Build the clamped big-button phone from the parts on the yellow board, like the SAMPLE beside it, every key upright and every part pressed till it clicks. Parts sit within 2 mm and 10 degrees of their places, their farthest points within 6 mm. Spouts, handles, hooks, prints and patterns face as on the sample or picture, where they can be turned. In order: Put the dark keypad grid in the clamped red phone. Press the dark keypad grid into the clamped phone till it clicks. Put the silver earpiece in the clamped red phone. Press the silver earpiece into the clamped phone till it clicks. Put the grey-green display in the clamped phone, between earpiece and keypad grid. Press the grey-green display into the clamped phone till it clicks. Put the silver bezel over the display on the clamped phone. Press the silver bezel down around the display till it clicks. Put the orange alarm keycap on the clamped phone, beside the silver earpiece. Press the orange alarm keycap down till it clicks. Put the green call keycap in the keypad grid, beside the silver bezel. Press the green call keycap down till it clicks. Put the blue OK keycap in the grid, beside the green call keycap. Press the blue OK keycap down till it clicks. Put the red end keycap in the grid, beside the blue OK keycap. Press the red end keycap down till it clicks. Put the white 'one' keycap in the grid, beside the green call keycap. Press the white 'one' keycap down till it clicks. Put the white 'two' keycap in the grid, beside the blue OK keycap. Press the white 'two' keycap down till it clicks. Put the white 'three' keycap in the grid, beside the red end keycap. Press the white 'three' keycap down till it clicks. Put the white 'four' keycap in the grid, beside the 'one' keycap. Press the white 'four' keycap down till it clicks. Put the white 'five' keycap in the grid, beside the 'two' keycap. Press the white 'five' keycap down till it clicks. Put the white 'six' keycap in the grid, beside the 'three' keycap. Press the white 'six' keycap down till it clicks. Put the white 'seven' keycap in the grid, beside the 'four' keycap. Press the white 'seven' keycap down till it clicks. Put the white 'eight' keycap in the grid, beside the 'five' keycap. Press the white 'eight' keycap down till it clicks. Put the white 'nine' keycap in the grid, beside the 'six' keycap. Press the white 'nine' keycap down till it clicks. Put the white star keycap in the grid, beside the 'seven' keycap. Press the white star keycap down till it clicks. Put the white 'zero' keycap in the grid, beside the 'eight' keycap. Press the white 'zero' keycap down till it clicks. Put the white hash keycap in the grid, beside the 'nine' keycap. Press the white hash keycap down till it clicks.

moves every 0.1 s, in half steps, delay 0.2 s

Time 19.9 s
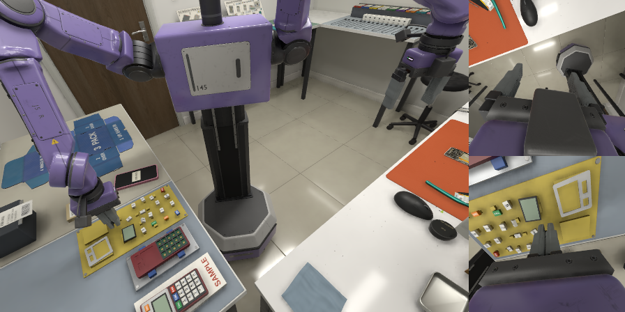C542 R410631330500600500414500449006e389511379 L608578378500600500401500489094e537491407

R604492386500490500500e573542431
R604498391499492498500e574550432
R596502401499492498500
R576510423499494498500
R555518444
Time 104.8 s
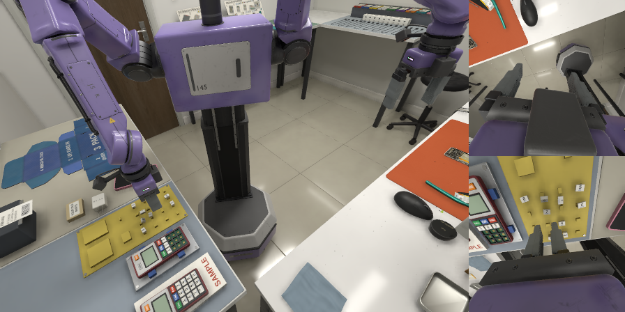C542 R434629347500600499443501582020e412500380 L609578378500600500401500489094e537491407

hold
R497510504
hold
hold
hold
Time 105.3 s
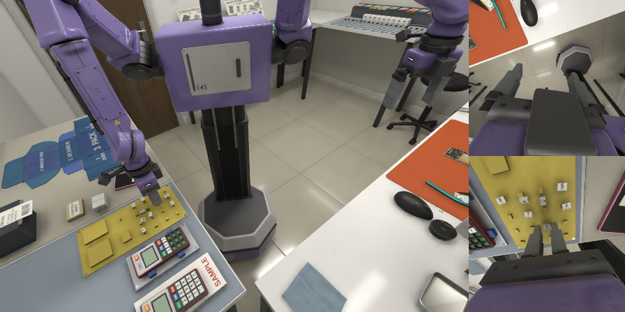C542 R432634352500600500444500583020e414501378 L609578378500600500401500489094e537491407

hold
R500510500
R500518500
R500520500
R500514500
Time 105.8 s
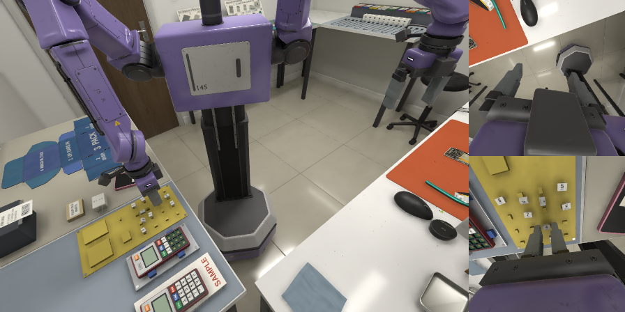C542 R432635352500600500444500583020e414502377 L609578378500600500401500489094e537491407

hold
R500504500
hold
R500500500500500500490
hold
